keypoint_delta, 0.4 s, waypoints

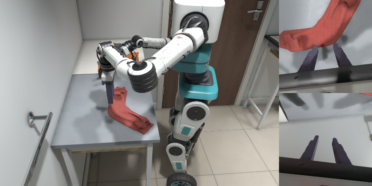R -222 635 1118, -82 30 -49, 39 -34 -85, 44. L -139 681 862, 0 100 0, -2 0 -100, 48. Base. Camera 1564, 0 60 80, 100 0 0

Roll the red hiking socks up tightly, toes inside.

R521524515484441496493443499 L499499500 B500500500
